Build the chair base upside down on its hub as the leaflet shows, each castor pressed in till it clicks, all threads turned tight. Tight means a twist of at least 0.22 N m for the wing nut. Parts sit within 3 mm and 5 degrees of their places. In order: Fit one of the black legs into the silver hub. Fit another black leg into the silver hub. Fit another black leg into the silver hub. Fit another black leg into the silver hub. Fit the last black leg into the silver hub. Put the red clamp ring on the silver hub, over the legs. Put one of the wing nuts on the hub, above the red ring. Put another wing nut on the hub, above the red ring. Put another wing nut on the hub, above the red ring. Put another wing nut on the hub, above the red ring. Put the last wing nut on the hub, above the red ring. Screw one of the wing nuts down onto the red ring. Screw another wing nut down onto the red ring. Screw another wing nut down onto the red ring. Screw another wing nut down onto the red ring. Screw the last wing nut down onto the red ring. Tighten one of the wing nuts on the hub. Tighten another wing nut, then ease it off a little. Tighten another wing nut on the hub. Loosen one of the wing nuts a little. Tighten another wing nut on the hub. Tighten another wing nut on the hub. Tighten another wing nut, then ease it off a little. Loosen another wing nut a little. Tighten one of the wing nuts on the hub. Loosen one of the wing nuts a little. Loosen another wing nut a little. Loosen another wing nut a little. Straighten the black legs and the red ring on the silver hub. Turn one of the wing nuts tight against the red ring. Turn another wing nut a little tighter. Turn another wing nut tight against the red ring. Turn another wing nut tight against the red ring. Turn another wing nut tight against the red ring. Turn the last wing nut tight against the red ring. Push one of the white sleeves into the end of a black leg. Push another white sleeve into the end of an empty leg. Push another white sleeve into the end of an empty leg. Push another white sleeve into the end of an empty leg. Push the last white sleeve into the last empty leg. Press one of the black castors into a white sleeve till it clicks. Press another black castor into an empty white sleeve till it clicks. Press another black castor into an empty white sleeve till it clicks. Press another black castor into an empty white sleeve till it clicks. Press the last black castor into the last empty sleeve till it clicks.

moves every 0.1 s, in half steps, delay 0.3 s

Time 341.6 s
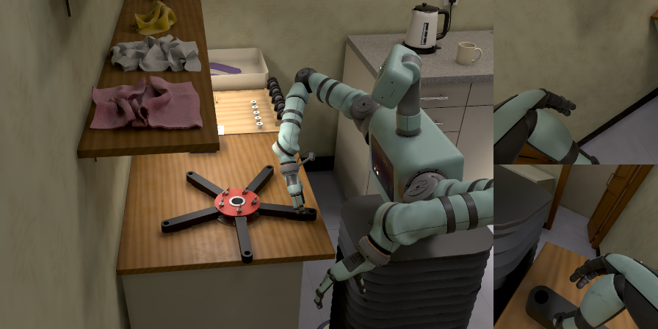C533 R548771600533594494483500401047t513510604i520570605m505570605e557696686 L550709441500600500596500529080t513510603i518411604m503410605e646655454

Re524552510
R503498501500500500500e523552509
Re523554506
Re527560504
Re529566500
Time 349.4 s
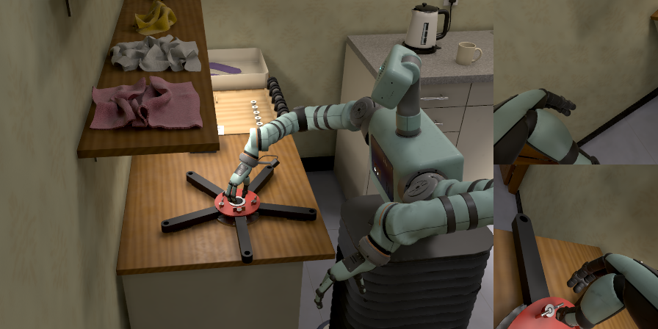C533 R495760596498600499427498432033t512517605i520562605m506563606e552728675 L550709440500600500596500529080t513510603i518411604m503410605e646655454

R481498469487488513500
R484502472489490512500i500505499e500530478
R485506479491492508500e501526480
R491514487493494505500e503522486
R495524493495496503500
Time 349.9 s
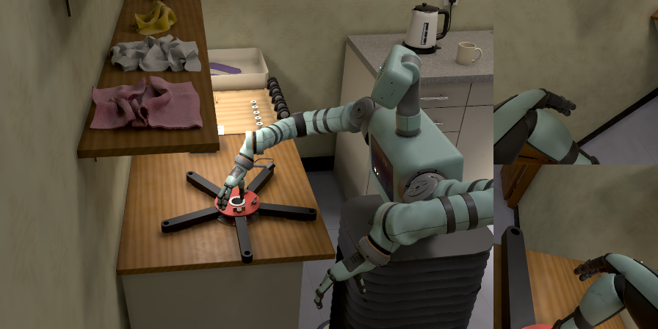C533 R490759589489599489434485426081t512492604i520588605m506588606e550733670 L550709440500600500596500529080t513510603i518411604m503410605e646655454

R501532497
R501534502
R501528502
R501518502
R503508501
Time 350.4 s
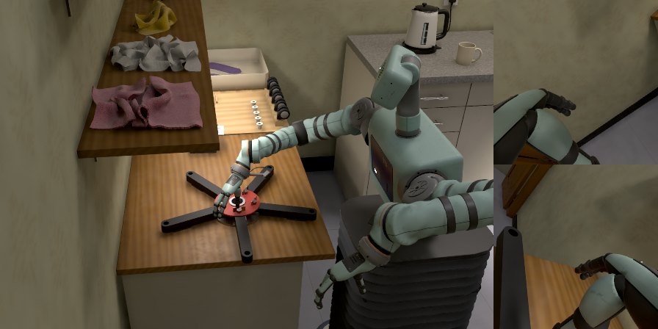C533 R487765585486598483439478424081t512489603i520589604m505590605e552739667 L550709440500600500596500529080t513510603i518411604m503410605e646655454

R503502501
hold
hold
R501496502
hold
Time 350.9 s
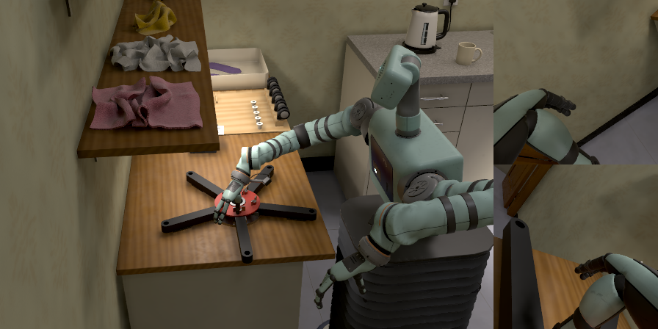C533 R487770585486598483439478424081t512489603i520589604m505590605e553742666 L550709440500600500596500529080t513510603i518411604m503410605e646655454

hold
R501496502
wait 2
R491496508
R480496516
R483496524
R488496532
R499498537t492497499
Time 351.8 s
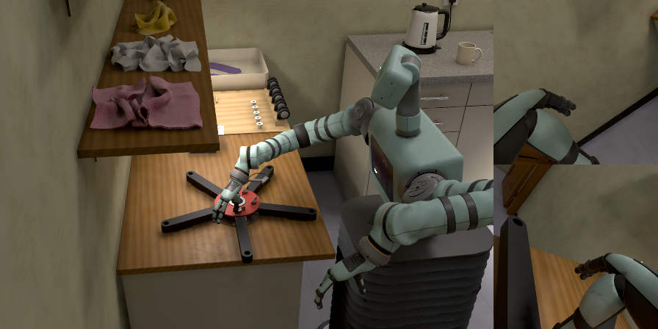C533 R485770586486598483439478424081t513490603i520589604m505590605e553741666 L550709440500600500596500529080t513510603i518411604m503410605e646655454

R513498540t489494498
R524498532t487490497
R532500522t485486495
R523500513t487482494
R511498509t488480492
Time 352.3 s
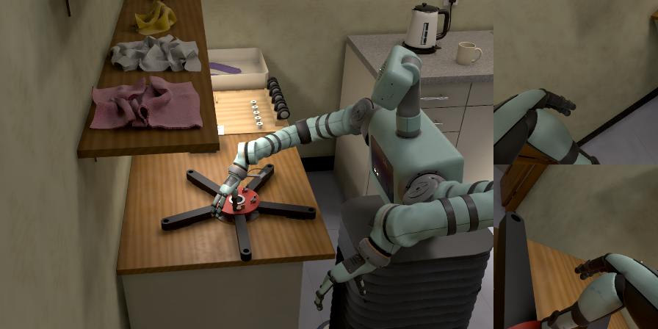C533 R485769592486597483438478425076t520501606i520589604m505590605e555739670 L550709440500600500596500529080t513510603i518411604m503410605e646655454

Rt491478491
Rt492475490
Rt492474489
R502498511t492474488
R502494506t493478488
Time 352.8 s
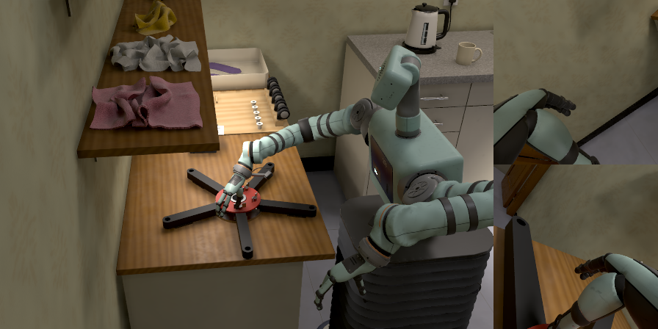C533 R488769593485597482439477424076t512501605i520589604m505590605e558739673 L550709440500600500596500529080t513510603i518411604m503410605e646655454

R501488504t493481489
R501480504
R502472506
R503466508t497496498i500497501m500497500
R502464506t500513505i500492501m500492500
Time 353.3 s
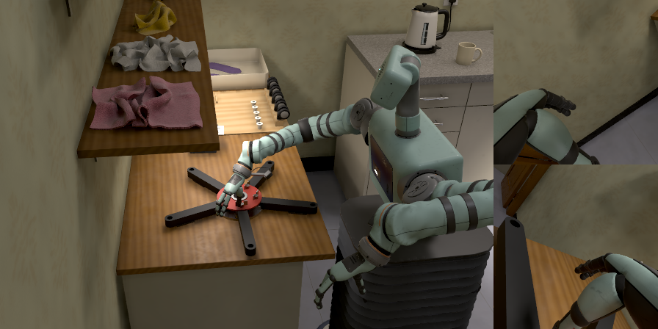C533 R488769593485597482439477424081t511488602i520589604m505590605e558739673 L550709440500600500596500529080t513510603i518411604m503410605e646655454

R501464502t506523508i500489501m500489500
R501454504i500488500m500489500
R502444511502498499500t502511501i500489500m500488500
R504444531503496498500t501510500i500496500m500495500
R504454555505496497500t500508500i500496500m500495500e510460529
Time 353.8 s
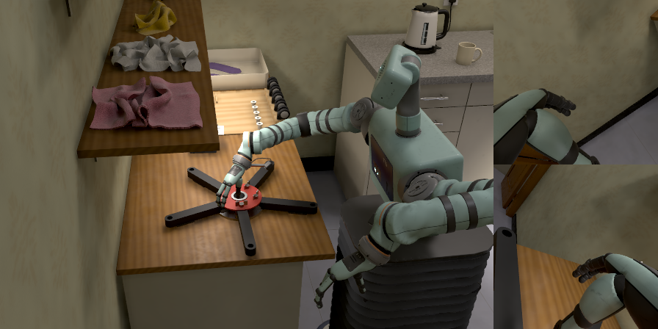C533 R488760594486597483439478424071t511496605i520579606m505580605e555734674 L550709441500600500596500529080t513510603i518411604m503410605e646655454

R504472580505494494500t500501500i500499500m500498500e525464536
R505488599509492492500e534466539
R505496610510490493500t500499500i500501500
R505498618510490493500t500504500i500498500m500497500
R504496619512490492500t500499500i500499500m500499500
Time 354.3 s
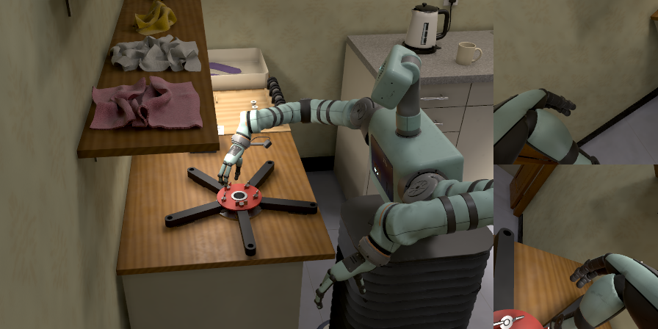C533 R489749609490599487442483421052t513506605i520571606m505571606e557723682 L550709440500600500596500529080t513510603i518411604m503410605e646655454

R504496616512490492500t500499500i500501500
R504498609512492492500t500503500i500498500m500498500
R505498596510492493500t500500499i500499500m500501500
R504498573509494496500t500498500i500500499m500500499
R505498553508496497500t500504500i500498500m500498500
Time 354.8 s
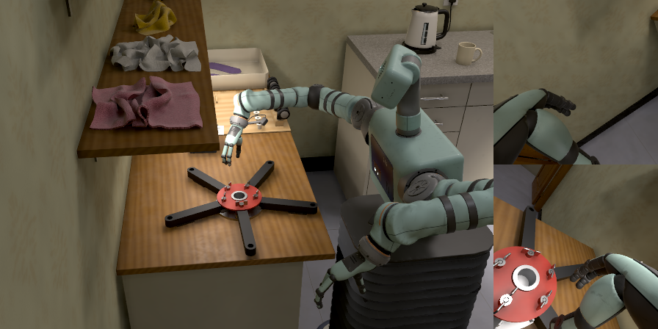C533 R490748641497600496449495414052t512506605i520571606m505570606e567714691 L550709441500600500596500529080t513510603i518411604m503410605e646655454

R504498527t500502500i500501500m500501500
R503498508m500501500
Ri500501500
hold
hold
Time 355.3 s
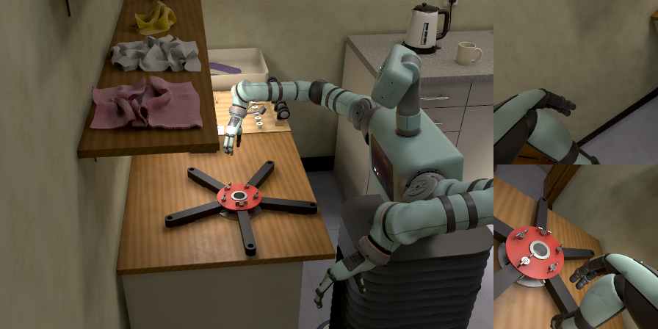C533 R491748656500600501452501412048t513509605i520569605m505569605e570710693 L550709441500600500596500529080t513510603i518411604m503410605e646655454

hold
hold
R502498499
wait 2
R484504501500504500500
R462514504500510500500
R440522507500514500500
R425528508498518501500
R418530508499520503500
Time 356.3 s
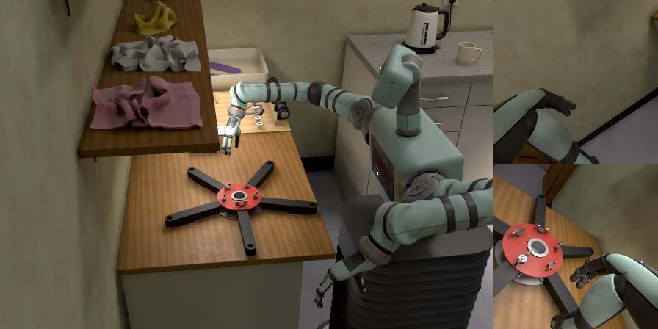C533 R488750656500600501450501413049t513509605i520570605m505570605e569711692 L551709441500600500596500529080t513510603i518411604m503410605e646655454

R417530511501522502500
R428528508501518502500
R441526506502514503500
R455536504502512503500
R468546503502510503500
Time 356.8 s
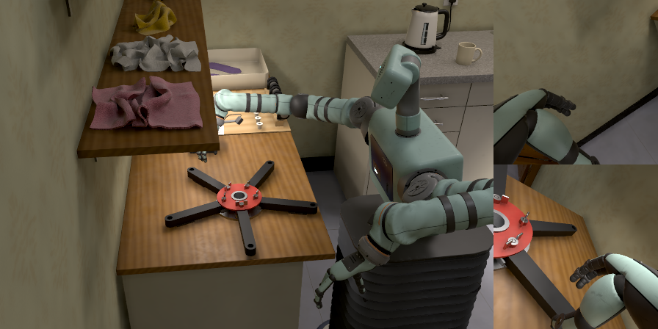C533 R466758659501600499436500423049t512509605i520570605m505570605e553718680 L550709441500600500596500529080t513510603i518411604m503410605e646655454

R482546502
R492538503501502502500
R498520501
hold
hold
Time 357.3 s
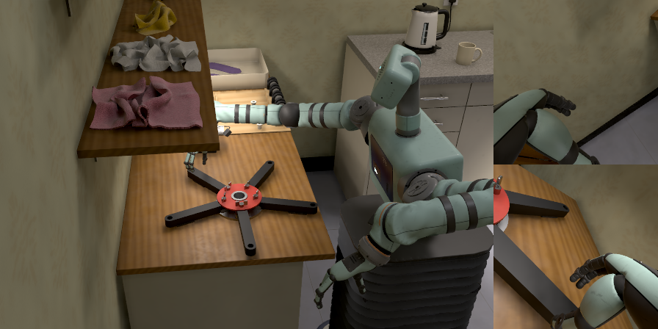C533 R457770660500600500430500428049t512509605i520570605m505570605e543721669 L550709441500600500596500529080t513510603i518411604m503410605e646655454

hold
R502508499
R502518499500502500500
R503520498
R504518499
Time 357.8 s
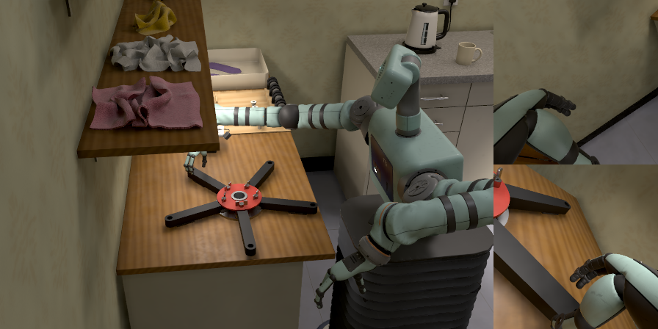C533 R456772660500600500430500429049t512509605i520570605m505570605e542722667 L550709441500600500596500529080t513510603i518411604m503410605e646655454

R503514501
R503510501
R508504504
R511498509503500501500
R512496511
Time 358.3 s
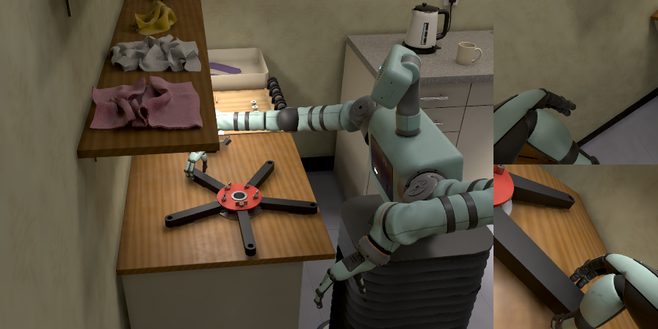C533 R456778660500600500429500429049t512509605i520570605m505570605e542724665 L550709441500600500596500529080t513510603i518411604m503410605e646655454

R514498510
R510498508
R509498506
R508496504i500497500m500497500
R506496505i500496500m500496500
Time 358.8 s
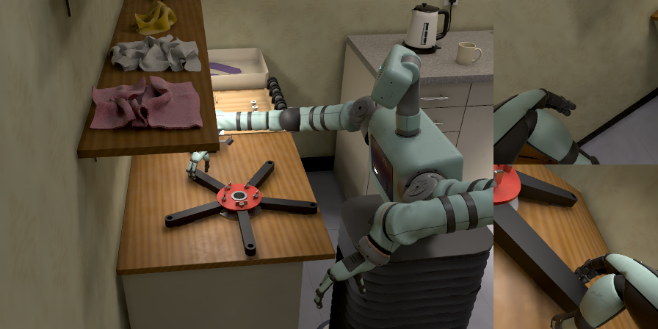C533 R458779662500600501429501429051t512509605i520572605m505572605e544726668 L550709441500600500596500529080t513510603i518411604m503410605e646655454

R505498504
Ri500495500m500495500
R501498497i500494500
R497498492m500494500
Ri500495500m500495499
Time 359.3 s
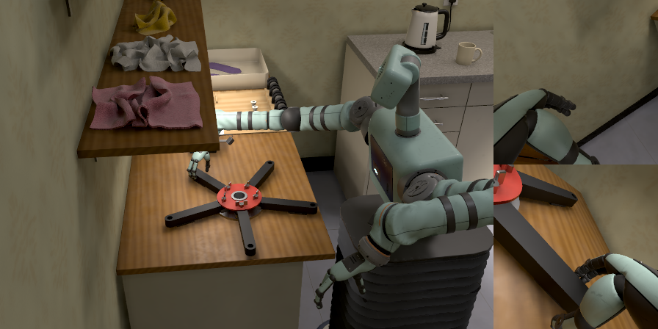C533 R459778662500600501429500429051t512509605i520573605m505572605e545726669 L550709440500600500596500529080t513510603i518411604m503410605e646655454

hold
R503496501
Rm500499500
Ri500499500
R501496502498502501500
R501496502497502499500m500500499
R505496504i500500499m500500499
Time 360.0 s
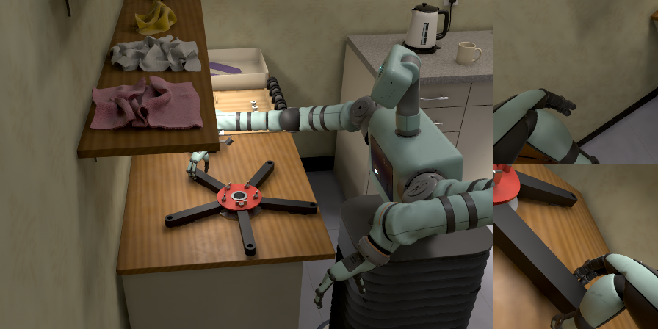C533 R458779661500600501429501429047t512509605i520568605m505568605e544725667 L550709441500600500596500529080t513510603i518411604m503410605e646655454

R508498504
R508498504m500500501
R508496504
R506496505i499498501
R505496504
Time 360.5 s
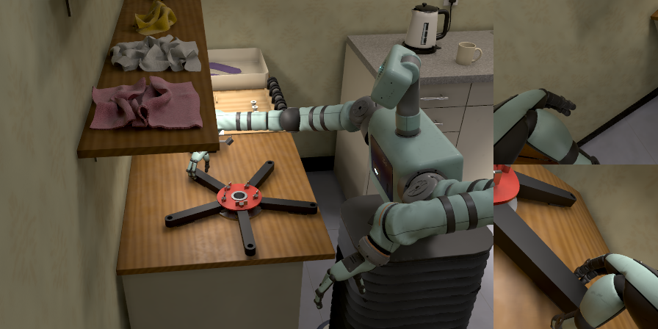C533 R458779662500600500429500430049t512509605i520570605m505570605e544726667 L550709441500600500596500529080t513510603i518411604m503410605e646655454

hold
R504498502500502500500i500496500m500497499
R502498499m500496499
R498498497i500495500
R498498497
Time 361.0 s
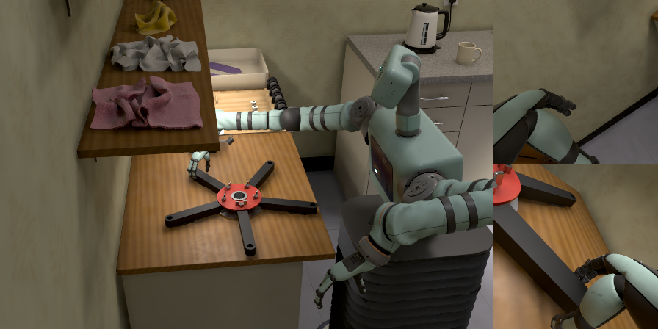C533 R459778662500600500429500430050t512509605i520572606m505572606e545726668 L550709440500600500596500529080t513510603i518411604m503410605e646655454

Rm500497500
Rm500498500
hold
R503494501i499499500m500499500
R503482501
R504468499m499500500
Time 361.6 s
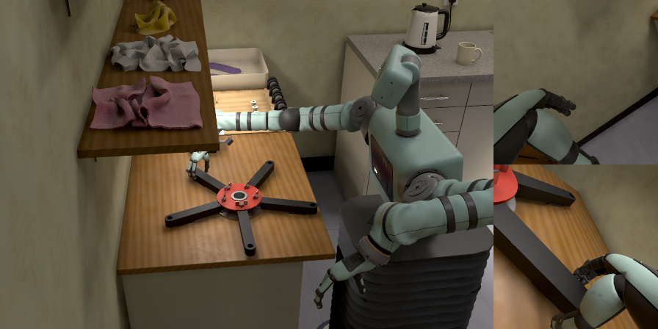C533 R458779662500600500428500430047t512509605i520568606m506568605e544725667 L550709441500600500596500529080t513510603i518411604m503410605e646655454

R504454499i500500499
R508444502500502500500
R522442504500512500500i501502500m500501500
R543450507498524501500
R570468510498538501500m501501500
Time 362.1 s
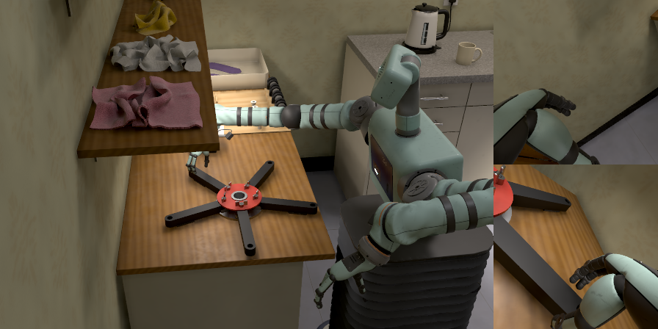C533 R458773662500600500428500430047t512509605i519568605m505568605e545724670 L550709441500600500596500529080t513510603i518411604m503410605e646655454

R592484514500550500500e603456587
R608492516498558501500e610430580
R618498513497564499500e605414561
R620498512497566499500e588400539
R618498513497566499500e571386519
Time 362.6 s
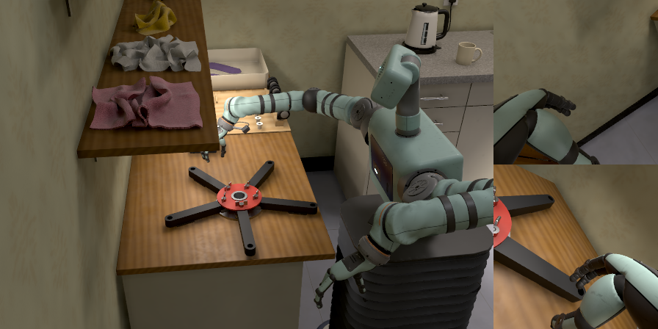C533 R476762665499600502409500459048t512509605i520570605m506569605e565716689 L550709441500600500596500529080t513510603i518411604m503410605e646655454

R613498512497564499500
R604500511499558498500e501346463
R591514508499548498500e483388461
R573528508499540498500e493466486
R549536508499526498500e509528513
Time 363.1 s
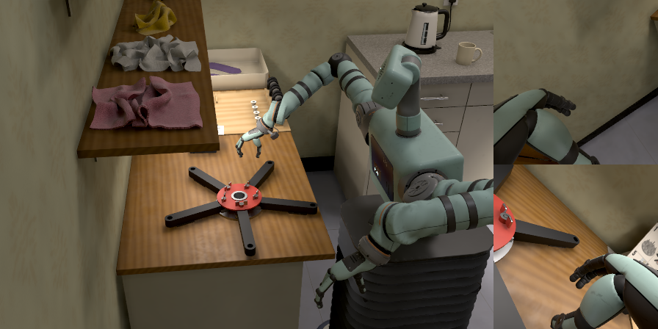C533 R507763668499600501402498520048t512509605i520570605m506569605e587686698 L550709441500600500596500529080t513510603i518411604m503410605e645655454

R525538507501512497500e518564526
R512526504
hold
hold
hold
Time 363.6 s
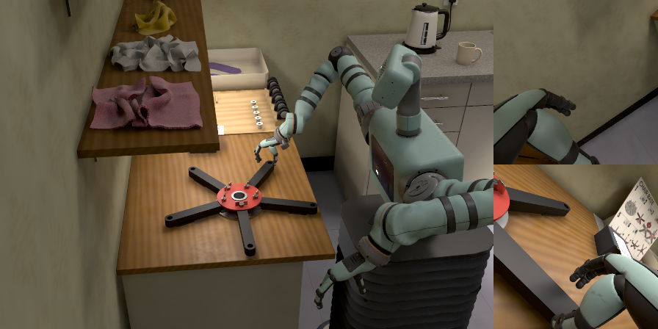C533 R521772670500600500411500545048t512509605i520570605m506569605e587679696 L550709441500600500596500529080t513510603i518411604m503410605e645655454

hold
R500506500
R498518501498502501500
R498522501
R500520500
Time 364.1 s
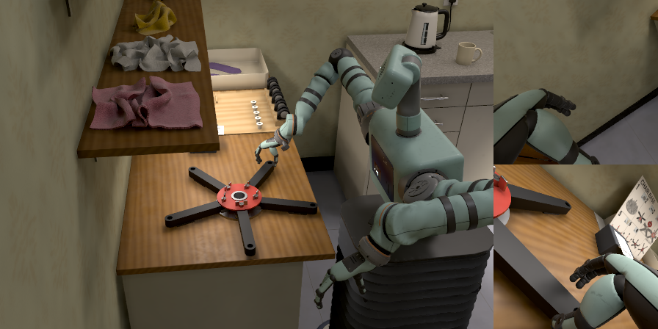C533 R521772670500600501410500545048t512509605i520570605m506569605e587681697 L550709440500600500596500529080t513510603i518411604m503410605e645655454

R502514499
R503508498
R508504497
R514500495
R515498494
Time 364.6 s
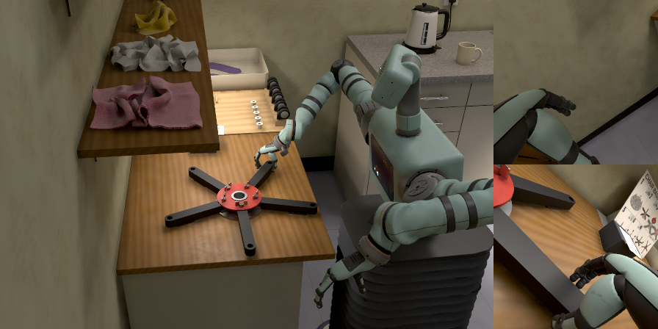C533 R521778670500600500411500545048t512509605i520570605m506569605e590693699 L550709441500600500596500529080t513510603i518411604m503410605e645655454

R513498494
R509498496
R509498496
hold
Ri499497500m499497500
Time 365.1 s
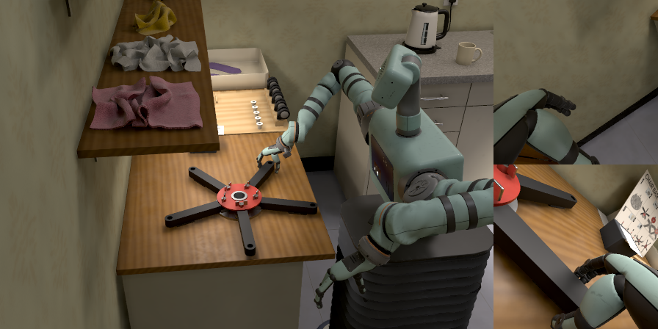C533 R523779669499600500411500545050t512509605i520571605m506572605e591693700 L550709441500600500596500529080t513510603i518411604m503410605e645655454

Ri499496500m499496500
Ri499495500
R500498500m500495499
R497498502i500495500m500495499
R497498502i500495500
Rm500497500
R503496501
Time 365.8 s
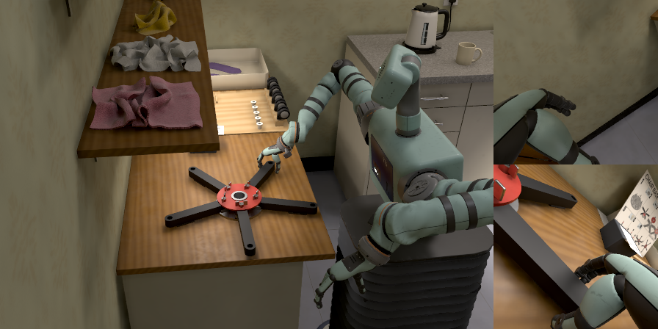C533 R523779668500600500411500545050t512509605i520571605m505571605e591693700 L550709441500600500596500529080t513510603i518411604m503410605e645655454

Ri500498500
Ri500499500
Rm501499500
hold
R504498499i500499500
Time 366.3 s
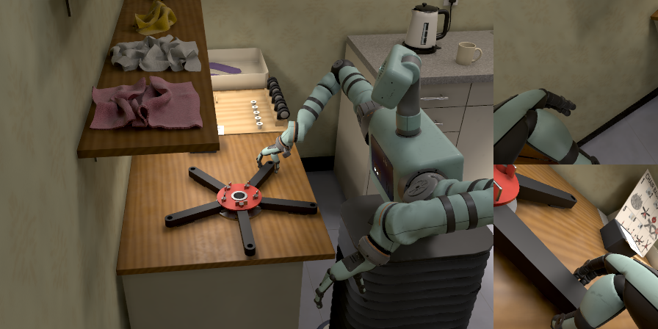C533 R523779669500600500411500545047t512509605i520568605m506569605e591693700 L550709441500600500596500529080t513510603i518411604m503410605e645655454

R508498497m500499500
R511496495i500499500m499500500
R511496495i500499500
R511498495
hold
Ri500496500
Ri500495500m500496499
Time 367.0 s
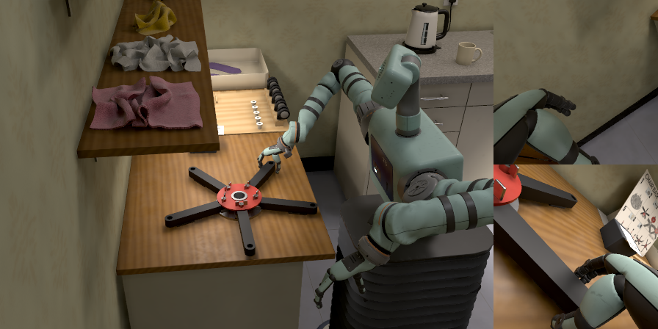C533 R524779668500600500411500545050t512509605i520571605m505571606e591692699 L550709441500600500596500529080t513510603i518411604m503410605e645655454

Rm500495499
R500498500i500494500
R496496501
R497496502m500495500
Rm500497500
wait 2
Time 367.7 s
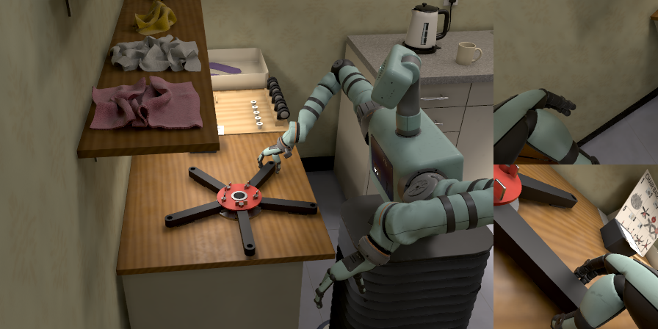C533 R524779668500600500411500545049t512509605i520570605m505570605e591693700 L550709441500600500596500529080t513510603i518411604m503410605e645655454

R491496504503502501500m500499500
R481496508503504501500i499499499
R484496509i500502500m500502500
R489498505i500503500
R493498505m500502500
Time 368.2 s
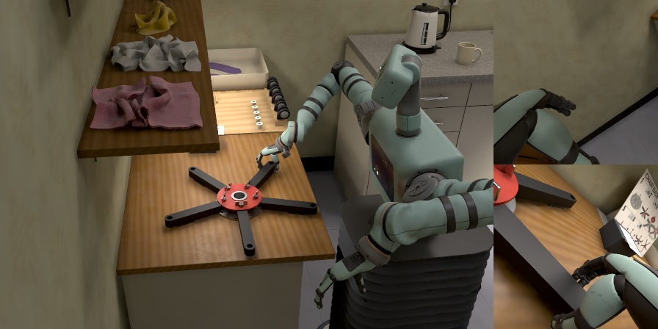C533 R522778669500600501411499546046t512509605i520567605m505567605e591694700 L550709441500600500596500529080t513510603i518411604m503410605e645655454

R497496502
R498496501
Rt500503500
Rt501504500
hold
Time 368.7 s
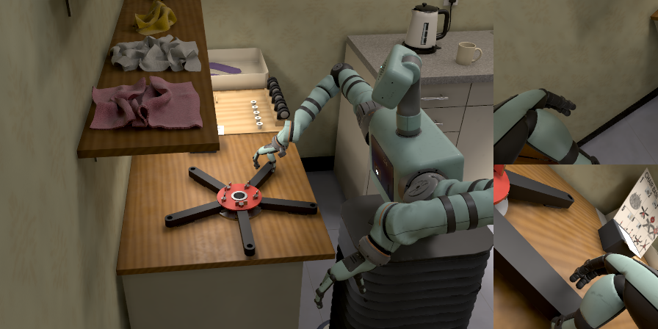C533 R519778670500600501412499547051t512506605i520569605m505569605e590697700 L550709441500600500596500529080t513510603i518411604m503410605e645655454

R504498499t501505500
R508498497
R508496497
hold
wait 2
R503486501
